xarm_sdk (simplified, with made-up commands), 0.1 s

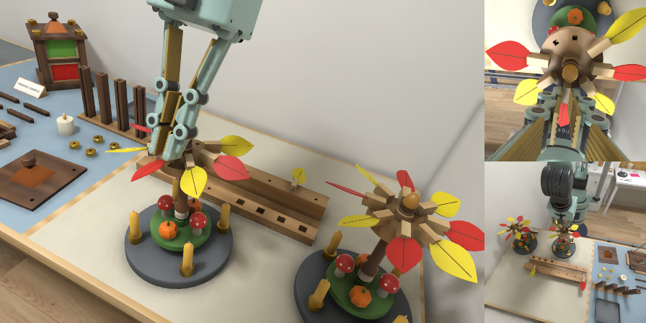R 621 -9 260, -36 3 -93, -6 -100 0, 11. Camera 303 -232 512, 77 26 -58, 42 -90 15
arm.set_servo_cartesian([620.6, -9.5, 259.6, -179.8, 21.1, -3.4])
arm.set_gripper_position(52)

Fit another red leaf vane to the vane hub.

arm.set_servo_cartesian([621.7, -8.3, 254.5, -179.8, 21.1, -4.6])
arm.set_gripper_position(0)
